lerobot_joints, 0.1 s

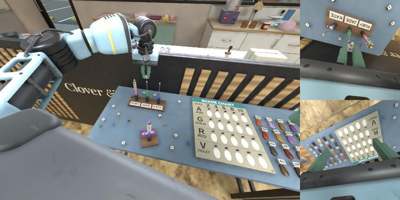R joints 130 57 -83 114 -69 108 -120, 399 -280 1179, 0 0 -100, 0 100 0, 110. L joints 115 34 -91 76 -86 94 -125, 580 231 1055, 0 0 -100, -24 97 0, 14. Torso joints 469. Base. Head 22 47. Camera 146 30 1387, 63 26 -73, 38 -92 0
{"right_j1.pos": 129.7, "right_j2.pos": 57.4, "right_j3.pos": -83.4, "right_j4.pos": 113.6, "right_j5.pos": -69.2, "right_j6.pos": 107.5, "right_j7.pos": -119.9, "right_grip.pos": 100, "left_j1.pos": 114.8, "left_j2.pos": 33.8, "left_j3.pos": -91.0, "left_j4.pos": 75.6, "left_j5.pos": -85.5, "left_j6.pos": 94.0, "left_j7.pos": -124.6, "left_grip.pos": 12, "t1.pos": 468.5, "forward.pos": 0.0, "left.pos": 0.0, "turn_left.pos": 0.0, "pan.pos": 22.4, "tilt.pos": 47.3}

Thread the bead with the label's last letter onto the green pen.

{"right_j1.pos": 129.7, "right_j2.pos": 57.5, "right_j3.pos": -83.4, "right_j4.pos": 113.6, "right_j5.pos": -69.2, "right_j6.pos": 107.5, "right_j7.pos": -119.9, "right_grip.pos": 100, "left_j1.pos": 114.6, "left_j2.pos": 33.5, "left_j3.pos": -91.0, "left_j4.pos": 75.5, "left_j5.pos": -85.7, "left_j6.pos": 93.7, "left_j7.pos": -124.3, "left_grip.pos": 9, "t1.pos": 468.6, "forward.pos": 0.0, "left.pos": 0.1, "turn_left.pos": 0.0, "pan.pos": 22.4, "tilt.pos": 47.2}
